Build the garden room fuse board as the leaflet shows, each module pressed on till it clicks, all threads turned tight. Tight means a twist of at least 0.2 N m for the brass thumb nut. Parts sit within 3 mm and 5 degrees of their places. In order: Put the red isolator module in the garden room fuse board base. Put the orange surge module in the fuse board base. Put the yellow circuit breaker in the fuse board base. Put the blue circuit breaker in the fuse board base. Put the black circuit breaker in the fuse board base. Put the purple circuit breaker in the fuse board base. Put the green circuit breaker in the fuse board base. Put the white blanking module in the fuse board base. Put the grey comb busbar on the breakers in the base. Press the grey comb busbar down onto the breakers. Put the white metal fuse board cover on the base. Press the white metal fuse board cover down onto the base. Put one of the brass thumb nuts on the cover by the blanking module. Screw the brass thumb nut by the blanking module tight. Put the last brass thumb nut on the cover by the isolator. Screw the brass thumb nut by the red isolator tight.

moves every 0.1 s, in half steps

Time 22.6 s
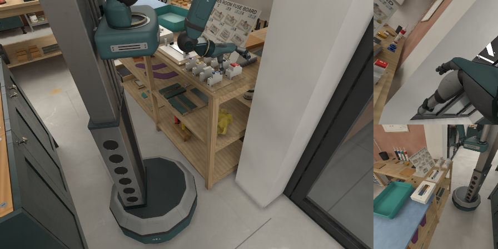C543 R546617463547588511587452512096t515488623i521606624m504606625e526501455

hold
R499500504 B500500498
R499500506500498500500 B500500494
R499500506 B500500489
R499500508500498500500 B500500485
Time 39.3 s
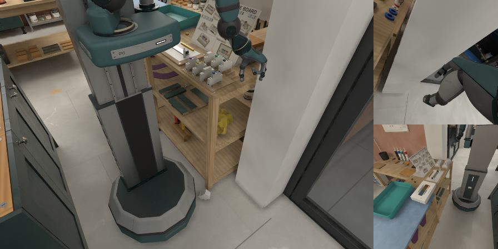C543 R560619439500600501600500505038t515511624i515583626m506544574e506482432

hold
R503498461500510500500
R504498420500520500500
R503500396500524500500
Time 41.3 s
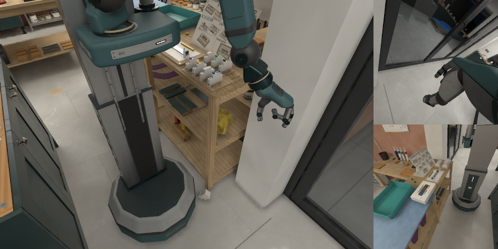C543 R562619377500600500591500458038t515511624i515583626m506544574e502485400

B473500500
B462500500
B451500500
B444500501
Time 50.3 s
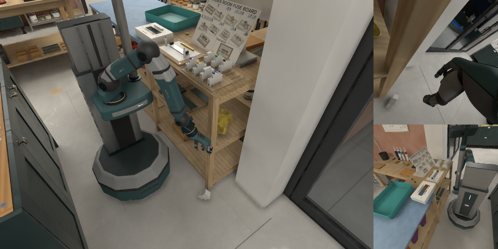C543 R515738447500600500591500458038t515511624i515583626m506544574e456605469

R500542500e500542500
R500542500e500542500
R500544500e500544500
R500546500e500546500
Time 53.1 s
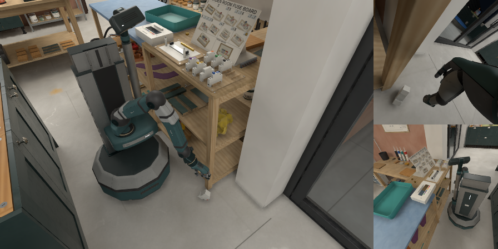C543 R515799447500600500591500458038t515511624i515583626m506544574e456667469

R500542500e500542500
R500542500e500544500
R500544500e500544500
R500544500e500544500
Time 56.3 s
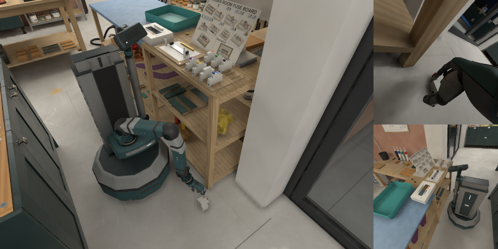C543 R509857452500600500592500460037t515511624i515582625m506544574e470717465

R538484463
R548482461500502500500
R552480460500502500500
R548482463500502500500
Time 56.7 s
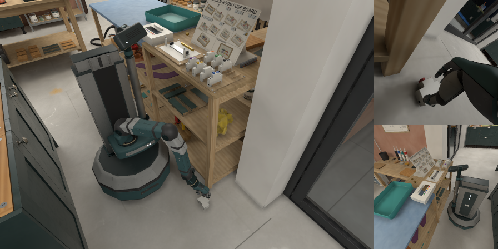C543 R518854444500600500591500458038t515511624i515582625m506544574e469716463

R530488476
hold
R502500498
R500500500
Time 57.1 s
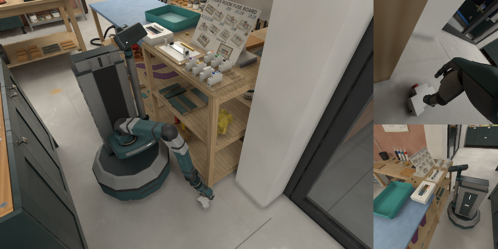C543 R522852441500600500591500458038t515511624i515582625m506544574e468716462

R500504502i500499500
R511520514500498500500t501505500i501495500m500500499
R521538527500494500500t501500500i500499500m499500500
R524548530500492500500t500506500i500494500m500500499
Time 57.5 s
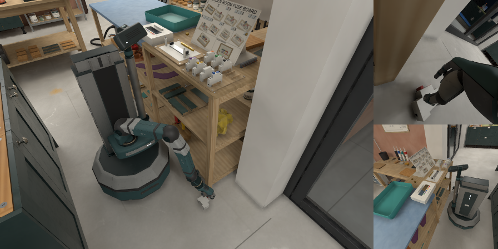C543 R525857444500600500592500460034t515513624i516580625m506544574e470720464

R519550525500494500500t500499500i500501500m500500501
R511546516
R503540506t500498500
R495530497
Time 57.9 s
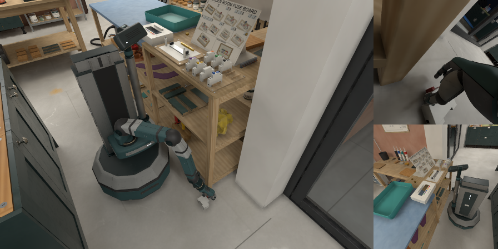C543 R527866447499600500592501462035t515513624i516580625m506544575e472730465

R488520492500502498500
R483508487500504498500
R479504486500504500500t499500500
R481502483500504500500
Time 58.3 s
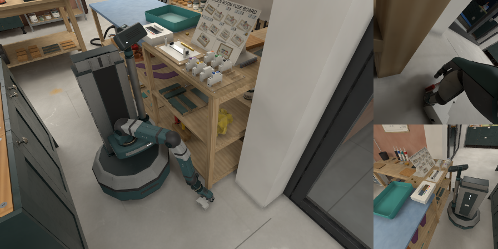C543 R523868444500600500591500460034t516513624i516580625m506544575e472732463

R481500483500504500500
R480500481500506500500
R482500481500506500500
R482500479500506500500t498500500
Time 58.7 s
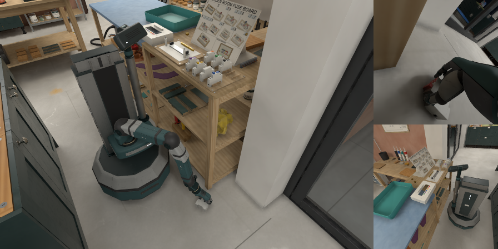C543 R520868440500600500590500456035t516512624i516580625m506544575e470731461

R484500477
R484500477500506500500t498501500
R486500478500506500500
R488498480
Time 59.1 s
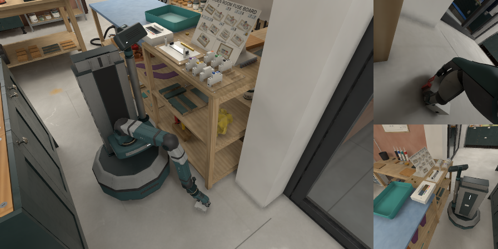C543 R517868436500600500588500453035t515512624i516580625m506544575e469731458

R491500483500504500500i499501501
R494500489
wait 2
R500500500
Ri500499500
R502498502
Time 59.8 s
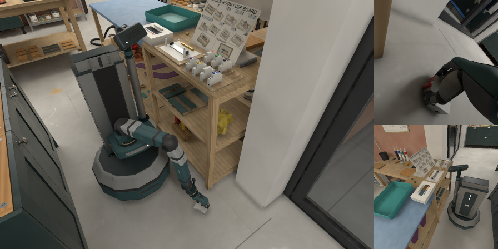C543 R515868434500600500587500451035t514513624i515581626m506544575e468731456

R503496504500498500500t500505500i500495500
R503496504t501505500
Rt501500500i500494500
Ri500493500
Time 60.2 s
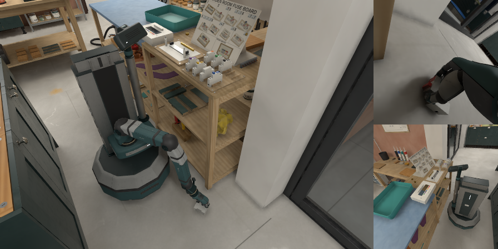C543 R516868434500600500588500452030t515516625i515577626m506544575e468730457

Ri500493500
Ri500492500
Rt500504500i500495499m500500499
Rt501508499i501493498m500500497
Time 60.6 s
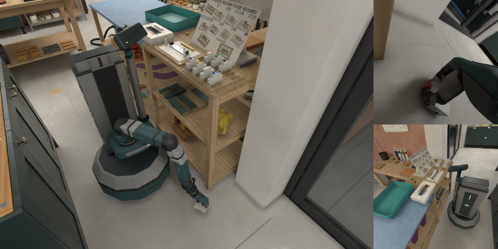C543 R516868434500600500588500452029t515513625i515571626m506544574e468730457

Rt501509499
Rt501510499i501492498m500500497
R500498500t501509499m500500497
Rm500500497
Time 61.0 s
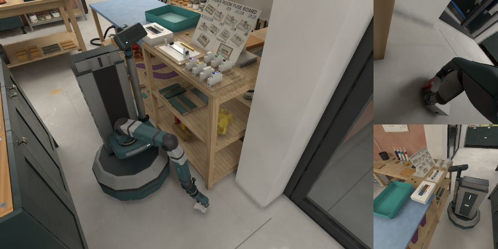C543 R516868435500600500588500452027t515515624i515571625m506544570e468730457

Rm500500497
R500498500
R497488494500502500500m500500497
R494478489
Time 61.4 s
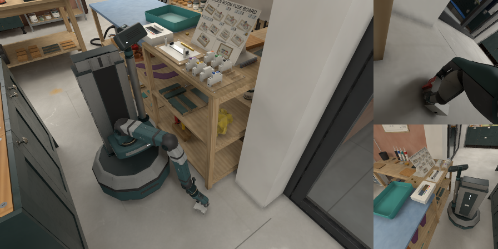C543 R516866434500600500587500451027t515515624i515571625m506544567e468729456

R491472485500504500500
R491472483m500501498
R491474481500504500500
R488478478500506500500
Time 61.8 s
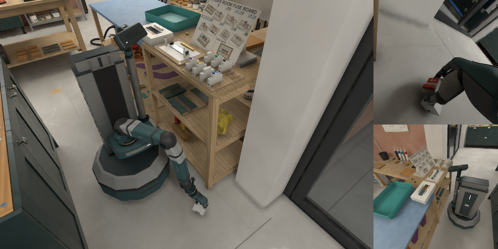C543 R514862431500600500586500449028t515515624i515571625m506545565e466724455

R487482476500506500500
R485484474500506500500
R485486472500506500500
R485490472500506500500
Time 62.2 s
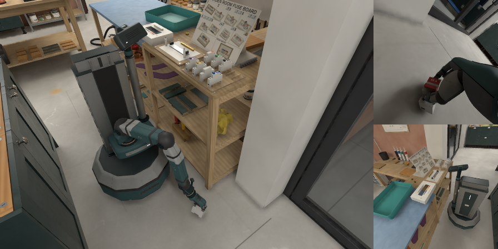C543 R511858426500600500584500445028t515515624i515571625m506545565e464721452

R485494472498506500500
R484496470498506500500
R484500470500506500500
R485502472500506500500
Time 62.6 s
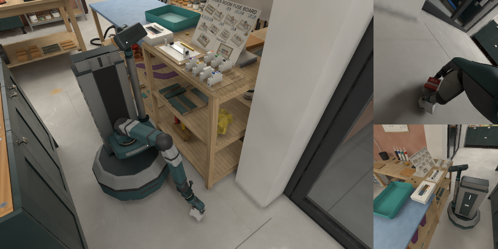C543 R508858420500600500581500441028t515515624i515571625m506545565e462721449

R489502484500504500500
R495500493
hold
hold
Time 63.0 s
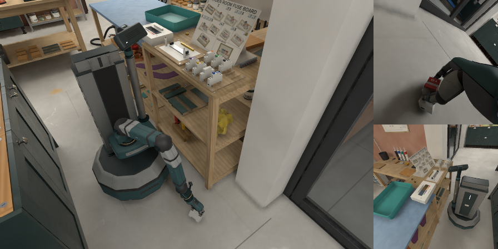C543 R507858419500600500580500440028t515515624i515571625m506545565e461721448

R500496498505512495500
R497494496512524490500t499508499
R495494497516530485500
R495494497516532485500
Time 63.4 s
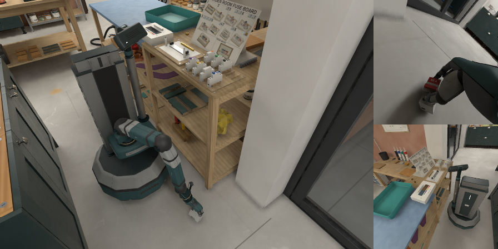C543 R507858419509599508570499428028t515515624i515571625m506545565e460721447

R495496497515530483500
R495498497513530483500
R494500499513530481500
R496500499513528479500
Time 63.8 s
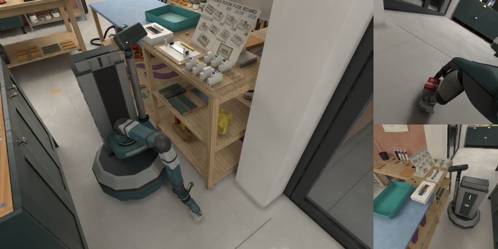C543 R506857418522597514555500416028t514515624i515571625m506545565e460722446

R494502499513528479500
R493502497510526478500
R493502497510526476500
R494502499510524478500
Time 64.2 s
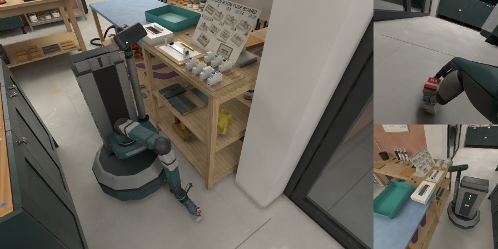C543 R506858418542590515536499407028t514515624i515571625m506545565e460725445

R496506501507516484500t502508500
R498508500503508491500
R498508500501504496500
hold
